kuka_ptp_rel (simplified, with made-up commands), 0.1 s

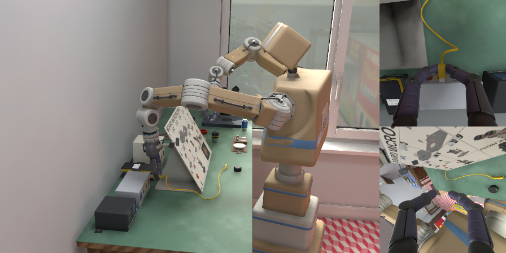R joints 122 13 -116 99 -9 29 -55, 350 93 238, -18 76 -62, -29 -64 -71, 24, tips 0 -21 146, 0 19 147. L joints 118 38 -133 72 -77 32 43, 425 419 89, -15 -4 -99, -27 96 0, 8, tips 0 11 145, 0 -14 146. Torso joints 400. Base. Camera -259 1685 785, 38 -87 -33, -91 -41 1

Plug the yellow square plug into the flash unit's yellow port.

R: GRIP(23.9)
L: PTP_REL {A1 -0.97, A2 0.27, A3 0.42, A4 0.45, A5 0.75, A6 -0.82, A7 0.66}
L: GRIP(0.0)
